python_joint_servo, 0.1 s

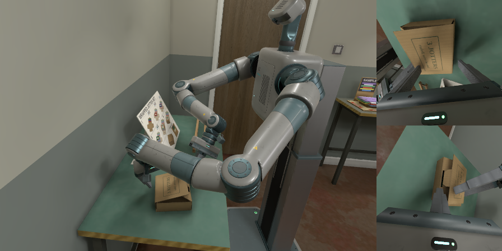R joints 69 2 -107 116 25 -76 26, 449 197 58, 44 44 -78, 86 5 51, 0. L joints 56 44 -63 88 -82 89 135, 557 220 66, -31 -44 -84, 93 5 -37, 122. Torso joints 778. Base. Camera 540 1001 670, -8 -91 -42, -100 6 5
right.servo_j([1.209, 0.033, -1.876, 2.028, 0.436, -1.318, 0.457])
right.gripper.move(0.000)
left.servo_j([0.969, 0.766, -1.105, 1.527, -1.427, 1.546, 2.363])
left.gripper.move(0.122)
torso.move(0.778)
base.move(0.000, 0.000, 0.000)

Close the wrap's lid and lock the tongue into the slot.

right.servo_j([1.198, 0.029, -1.882, 2.025, 0.436, -1.319, 0.460])
left.servo_j([0.968, 0.769, -1.105, 1.533, -1.432, 1.540, 2.363])
